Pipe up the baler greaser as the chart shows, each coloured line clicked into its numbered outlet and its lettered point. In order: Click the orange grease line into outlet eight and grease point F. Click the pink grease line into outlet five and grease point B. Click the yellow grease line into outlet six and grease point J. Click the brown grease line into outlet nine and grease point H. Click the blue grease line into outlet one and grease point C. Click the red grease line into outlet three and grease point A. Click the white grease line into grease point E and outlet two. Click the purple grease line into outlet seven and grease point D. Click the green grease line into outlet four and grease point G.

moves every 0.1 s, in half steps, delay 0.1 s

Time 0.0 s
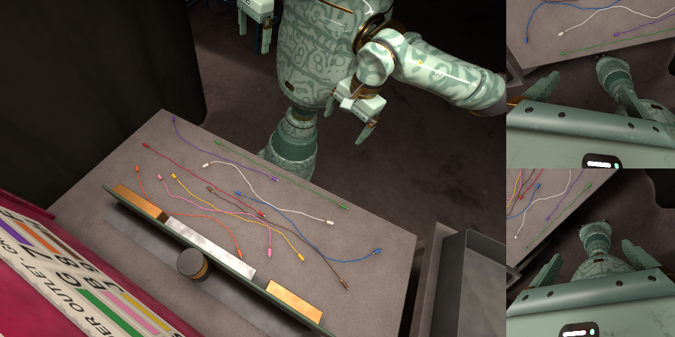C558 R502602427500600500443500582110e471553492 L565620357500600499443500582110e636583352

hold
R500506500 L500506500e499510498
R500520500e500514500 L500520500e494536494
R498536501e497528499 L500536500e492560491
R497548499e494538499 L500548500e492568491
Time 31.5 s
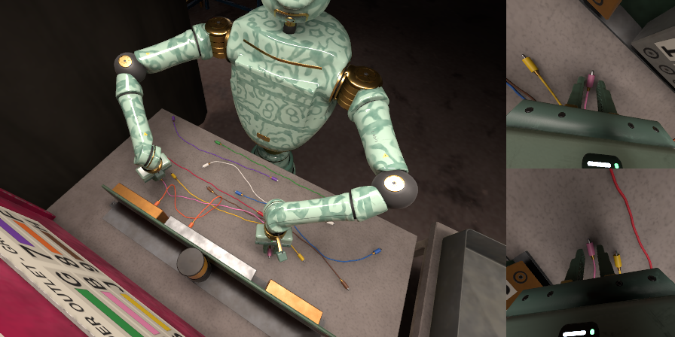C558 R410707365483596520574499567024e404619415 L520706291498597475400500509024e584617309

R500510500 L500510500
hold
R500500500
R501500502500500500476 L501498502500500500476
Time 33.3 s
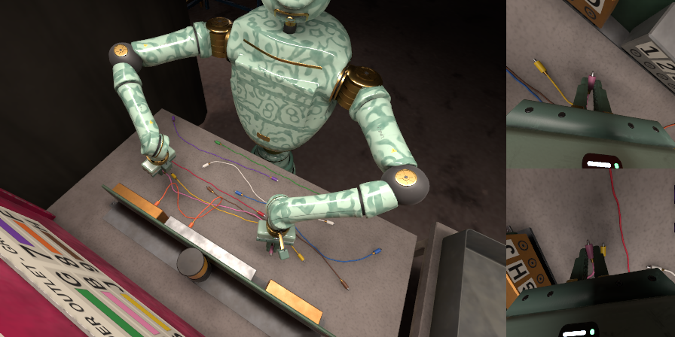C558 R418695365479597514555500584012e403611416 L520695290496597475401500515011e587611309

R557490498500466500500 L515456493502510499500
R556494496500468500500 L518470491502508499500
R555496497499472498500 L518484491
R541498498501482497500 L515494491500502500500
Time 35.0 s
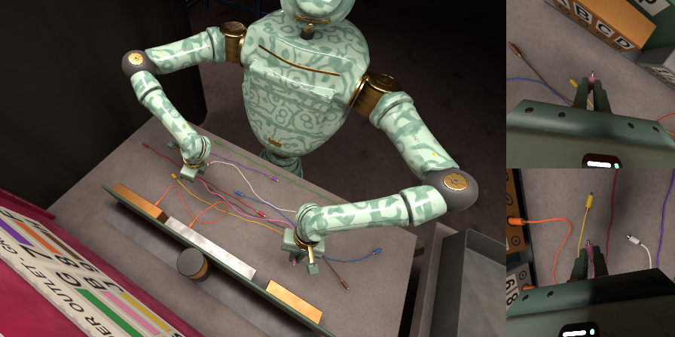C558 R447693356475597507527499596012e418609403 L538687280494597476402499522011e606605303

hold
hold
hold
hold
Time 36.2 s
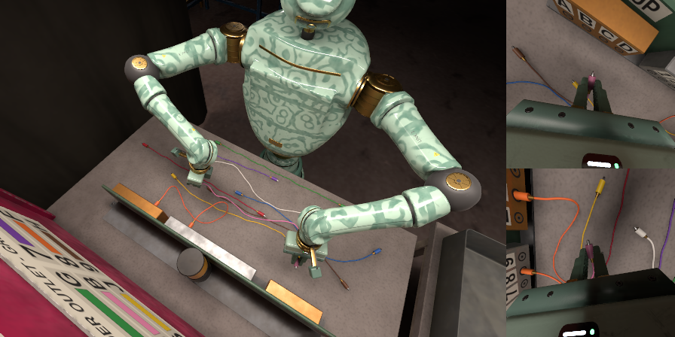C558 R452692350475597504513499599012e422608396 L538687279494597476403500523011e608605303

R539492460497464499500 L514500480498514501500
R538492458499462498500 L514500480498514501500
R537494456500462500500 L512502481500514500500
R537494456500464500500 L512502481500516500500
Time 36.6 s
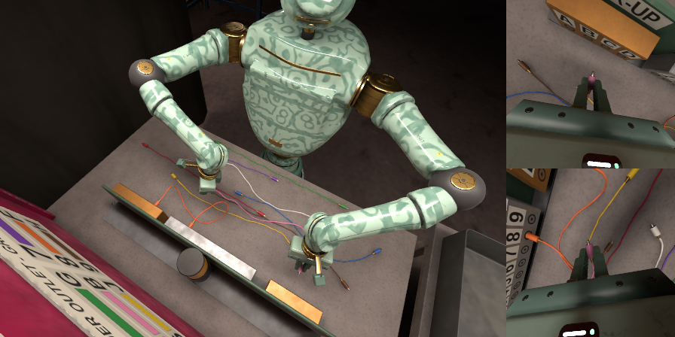C558 R460691341475597497485500599012e428607389 L541687274492597476405500532011e610605304

R535494457500464500500 L511504479500516500500
R534492456497462499500 L512506481500514500500
R532492452497462499500 L511508479498514501500
R530494453500464500500 L510510482498514501500
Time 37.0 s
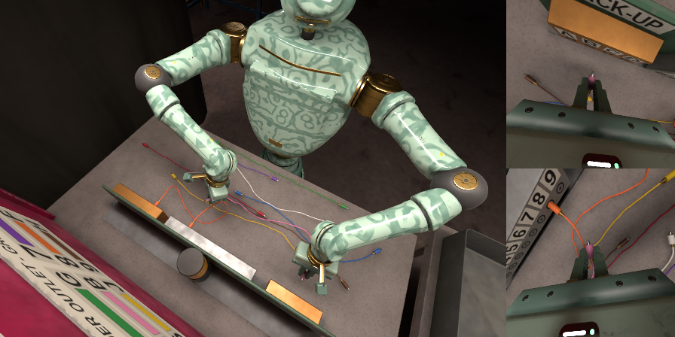C558 R467690331477597490459500591012e434606383 L543688270489597478409500542011e612606304

R529496452500464500500 L507514481500512500500
R526496451500462500500 L506518482500510500500
R524496450500462500500 L502522485
R521498450497462499500 L501522490
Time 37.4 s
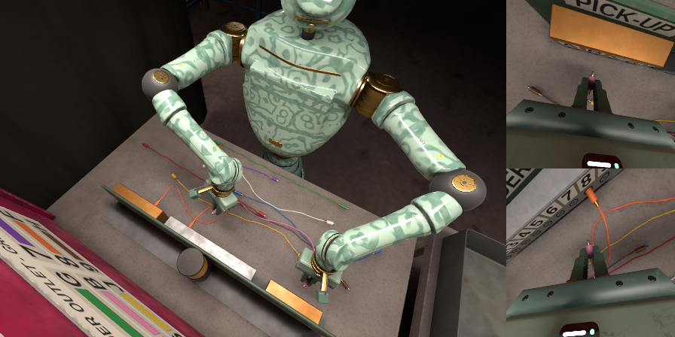C558 R473689321481597484436500577012e440606378 L545691266487597478413500550011e613608304

R520506448497464499500 L497518495
R516518450500466500500 L498516497
R510534459500474500500 L498514497
R502544468497484499500 L499512498
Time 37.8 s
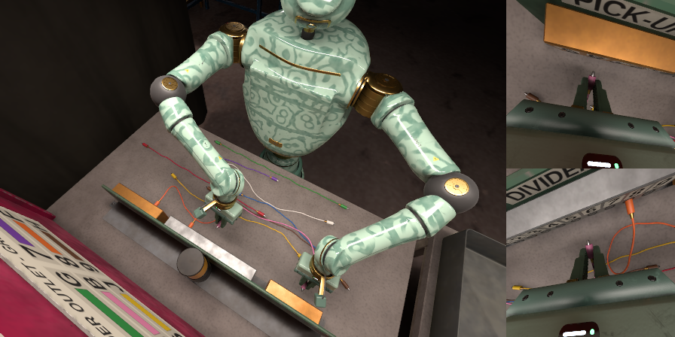C558 R477690309486597480418500557012e446608374 L545695264487597478414500551011e611610304

R497540480 L497506499
R495528491 L498502501
R497514499 L500500500
hold
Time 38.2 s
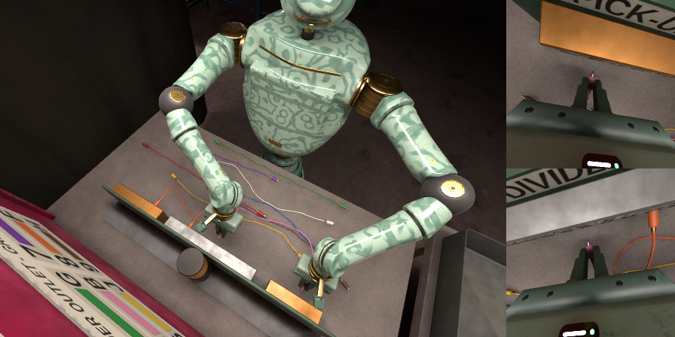C558 R477698304488597478414501551012e449615372 L544697263487597478414500551011e610611304

hold
R500498500
hold
hold
hold
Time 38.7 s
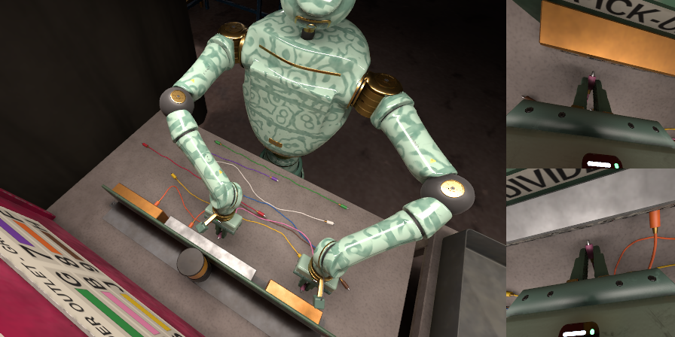C558 R477699304488597478414501551012e449615372 L544698263487597478414500551011e610612304

R495500496503500501500 L497498495
R491500489 L494498487
R489500486 L492500484502500499500
R489498486 L492500484
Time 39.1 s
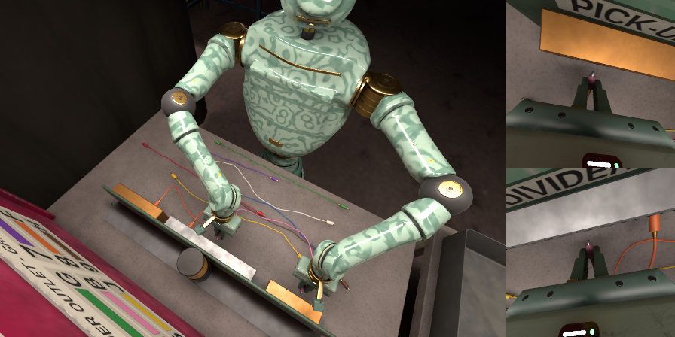C558 R475699303487597479414500551012e450616372 L544697262487597478414500551011e609612303

R491498485 L492498486
R492498484 L492498486
R492500484498500501500 L492498486498500501500
R491500485497500502500 L491498485
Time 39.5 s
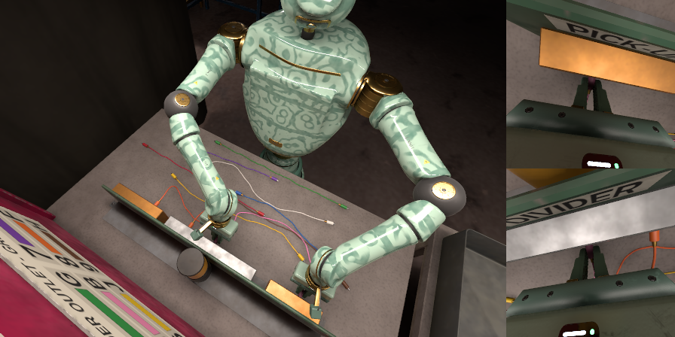C558 R474699300487597479414500551012e452617371 L542697259488597480414500551011e606612303

R487500480495500503500 L487500480494502501500
R485500476495500503500 L485500476493502504500
R486500478 L487500480
hold
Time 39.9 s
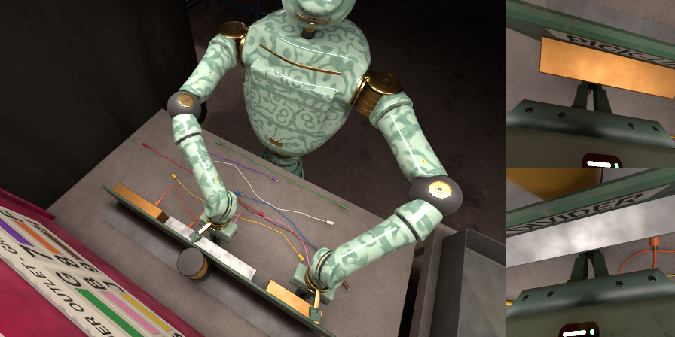C558 R473699298486597478414499551012e454618370 L541697257487597478414500551011e604613303

hold
R485500476492500502500 L487500480493500504500
R482500471490500504500 L484500474
R482500471 L483500473
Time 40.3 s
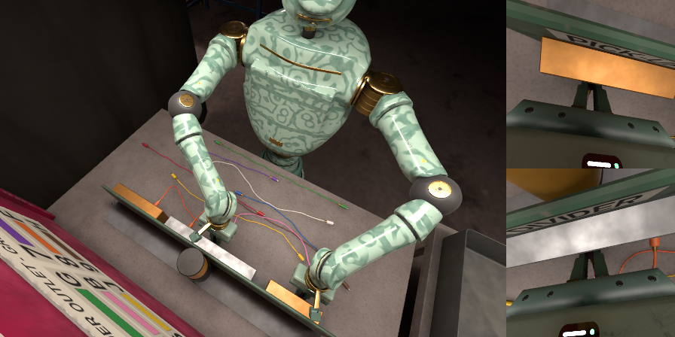C558 R472699298486596478414499551012e454618370 L541697257487597477414500550012e604613303

R484500474 L485500476
R493500488497500502500 L494498490497502502500
R499500498500500500500 L501498502500502500500
R502500503502500499500 L502498508502500499500
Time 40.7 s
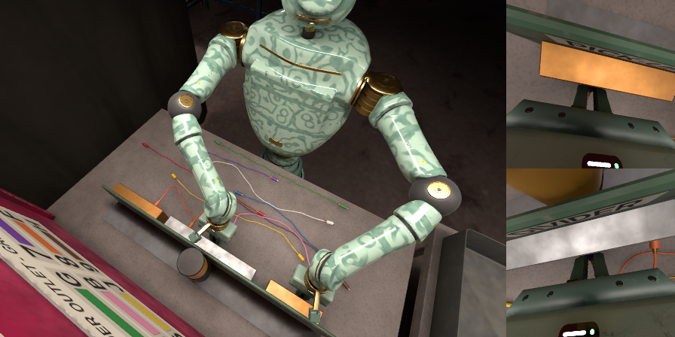C558 R472699297486596477414499551012e454618370 L541697256487597478414500551011e603613302

R502500508502500499500 L504498510502500499500
R502500508502500499500
hold
hold
R504500507502500499512 L504498510502500499513
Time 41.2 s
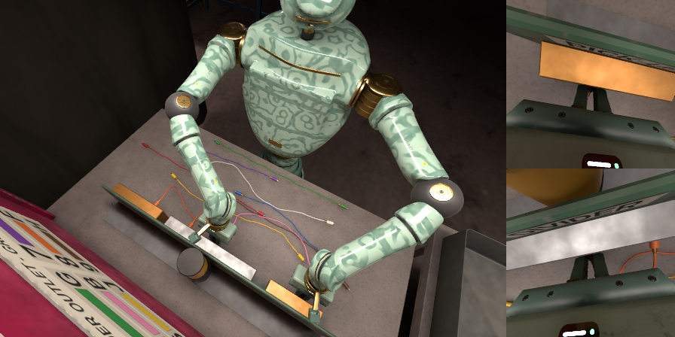C558 R472699297486597478414499551012e453617370 L541697256487597478414500551011e604613302

hold
hold
hold
hold
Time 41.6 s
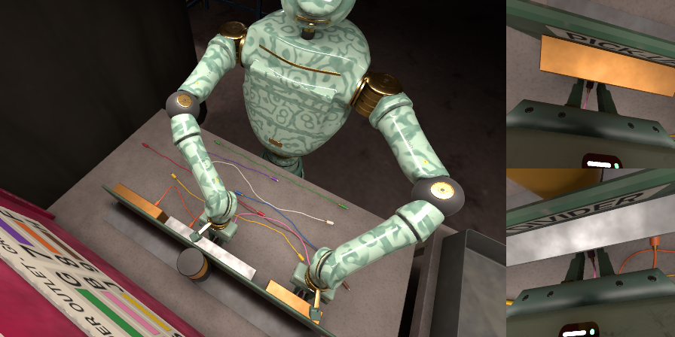C558 R473699298487597478414499551024e453617370 L541697258487597478414500551024e605613303

hold
hold
R500486504 L502492503
R501470509500502500500 L502484503
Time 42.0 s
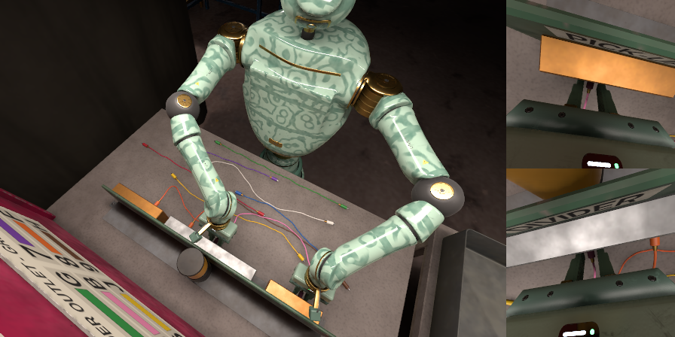C558 R473699298487597479414499551024e453617370 L541697258487597479414500551024e605613303

R498456520500510500500 L504474507
R493450530500520500500 L505468511500498500500
R482460539500530500500e467470518 L505468516500488500500
R472476546500536500500 L505474520500480500500
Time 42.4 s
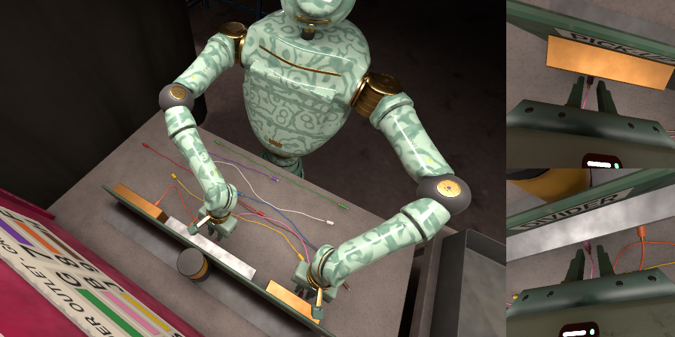C558 R472691302485597479418500557024e449611372 L542693259487597478414500550024e607610303

R464492548500538500500 L505482520500476500500
R462498549500540500500 L504488518500474500500
R462502549502540499500 L504492518500472500500
R462504549502538499500 L504494521500472500500
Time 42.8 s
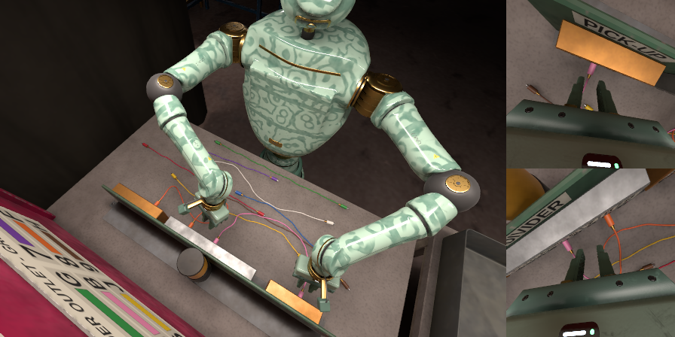C558 R466688312480597484437500577024e441607377 L543689263491597477406500535024e609607303

R462504549500538500500 L504496521500474500500
R462504549500540500500 L504498521500474500500
R462504549501540502500 L504498521500474500500
R464506548501538502500 L504500521500474500500
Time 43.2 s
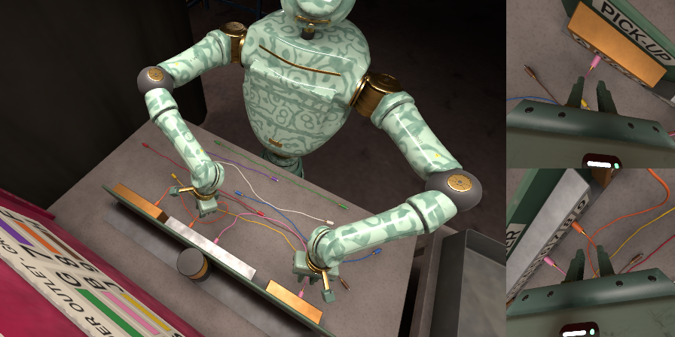C558 R458689322477597490461500592024e434606382 L544688267496597475401500516024e609606303

R462504549502538499500 L504500521499472498500
R461504547502540499500 L504502521499472498500
R461504547500540500500 L503502520500474500500
R464504548500540500500 L504504521500474500500
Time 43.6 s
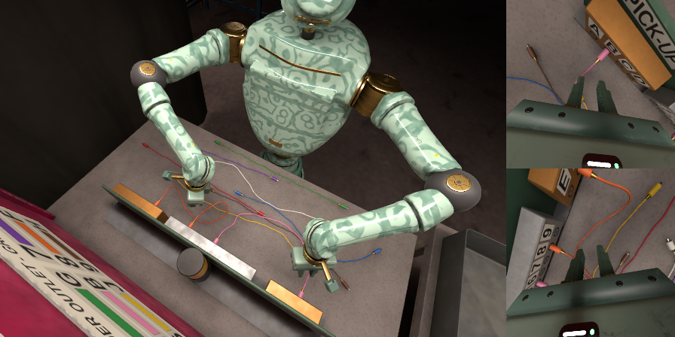C558 R450690332475597498489500599024e429606388 L545688271501597474400500495024e608606303

R462504549500538500500 L504504521500474500500
R462504549500538500500 L504504521500474500500
R462504549500540500500 L502504522502474499500
R461504547501540502500 L504504521502474499500
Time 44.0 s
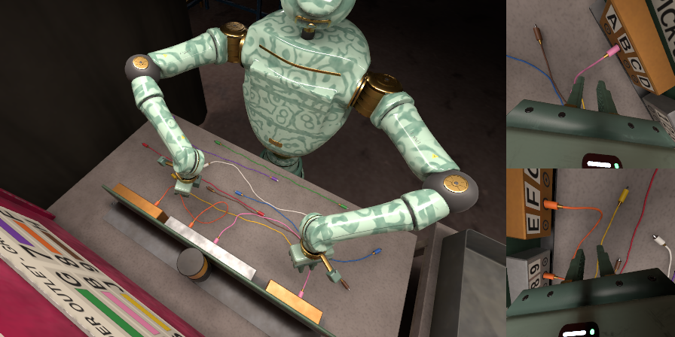C558 R442691343475597504518500598024e423607396 L545689275506597475403500476024e607607303

R462504549501538502500 L503502520500474500500
R462504549500538500500 L503502520500472500500
R462504549500540500500 L504502521499472498500
R462504549502540499500 L505504523499474498500
